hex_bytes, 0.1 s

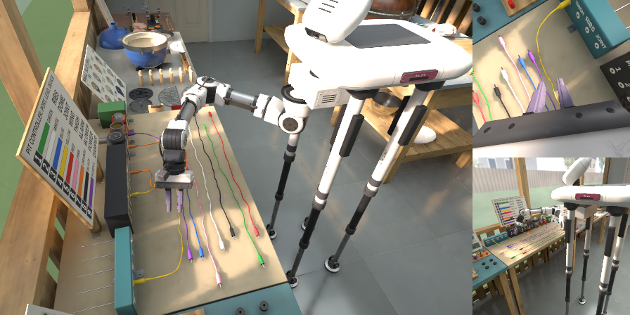R -157 776 606, 1 87 -49, -100 0 -1, 23. Base. Camera 882, 4 67 74, 100 -5 0

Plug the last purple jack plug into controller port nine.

8C27908C685E7E9759C9B800800800
